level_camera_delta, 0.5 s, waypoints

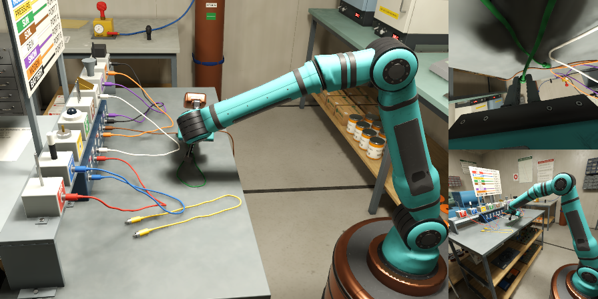R -64 671 1219, 0 59 81, -100 0 0, 13. Base. Camera 1521, 2 51 86, 100 -4 0

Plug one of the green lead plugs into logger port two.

R463411379499414499487 B500500500
